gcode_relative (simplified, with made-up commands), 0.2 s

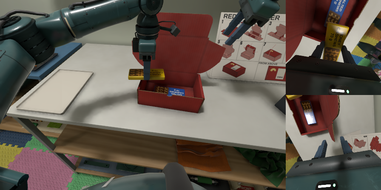R 606 -167 243, 26 26 -93, 96 0 27, 44. L 505 88 136, -1 0 -100, -98 -18 1, 55. Base. Head 12 43. Camera 110 17 393, 72 15 -68, 21 -98 0

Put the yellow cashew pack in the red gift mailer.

T2 G91 G1 X12.1 Y-39.0 Z-8.3 A0.3 B-0.2 C-6.7 S46.0
